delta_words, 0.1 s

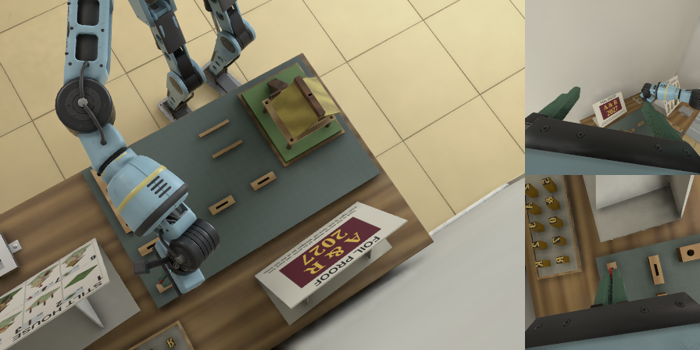R -107 1233 136, -32 93 -21, -53 1 85, 3. L 277 788 645, -8 15 -99, -98 19 11, 110. Base. Camera 1310, 7 96 29, 100 -8 0

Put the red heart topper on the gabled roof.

R right 25 up 24 away 31 tipaway 0 close 3 L right 0 B500500500
